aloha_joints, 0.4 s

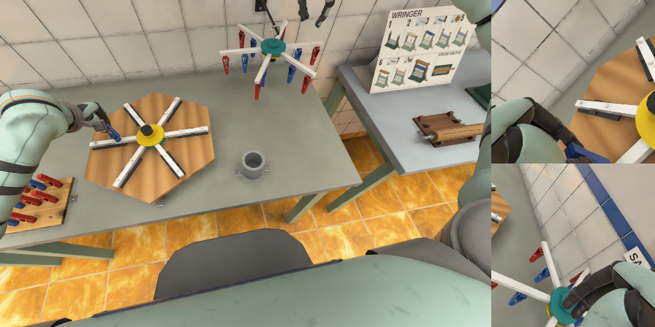R joints 78 69 -47 85 117 -86 24, 580 -266 352, 0 0 -100, 82 57 0, 26, tips 13 20 105, 18 59 105, 3 59 105. L joints 28 49 -16 113 62 -95 67, 518 291 149, 7 -1 -100, -100 -4 -7, 0, tips 14 -32 104, 14 -51 105, 5 -38 53. Torso joints 278. Base. Camera 106 -14 588, 47 -10 -88, -19 -98 2
[0.497, 0.858, -0.275, 1.967, 1.082, -1.666, 1.165, 0.00, 0.014, -0.032, 0.104, 0.014, -0.051, 0.105, 0.005, -0.038, 0.053, 1.360, 1.197, -0.814, 1.477, 2.039, -1.499, 0.415, 0.32, 0.013, 0.020, 0.105, 0.018, 0.059, 0.105, 0.003, 0.059, 0.105, 0.278, 0.000, 0.000, 0.000]

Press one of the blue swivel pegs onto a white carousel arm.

[0.499, 0.863, -0.273, 1.974, 1.095, -1.678, 1.173, 0.03, 0.013, -0.030, 0.104, 0.013, -0.053, 0.105, 0.005, -0.037, 0.053, 1.360, 1.201, -0.813, 1.481, 2.040, -1.499, 0.417, 0.32, 0.013, 0.020, 0.105, 0.018, 0.059, 0.105, 0.003, 0.059, 0.105, 0.278, 0.000, 0.000, 0.000]
